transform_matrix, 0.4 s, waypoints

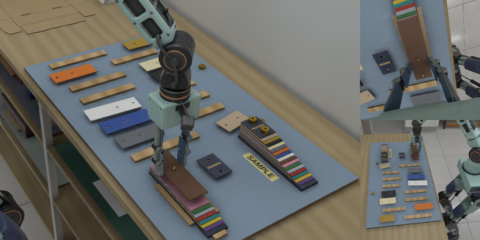R 395 -345 78, 0 0 -100, -100 -1 0, 49. Base. Camera -142 -1113 894, 47 65 -60, 83 -55 5
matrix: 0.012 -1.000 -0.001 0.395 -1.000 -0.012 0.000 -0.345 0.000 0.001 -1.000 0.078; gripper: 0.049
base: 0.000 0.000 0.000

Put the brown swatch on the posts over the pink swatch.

matrix: 0.009 -1.000 -0.001 0.395 -1.000 -0.009 -0.001 -0.345 0.001 0.001 -1.000 0.069; gripper: 0.045
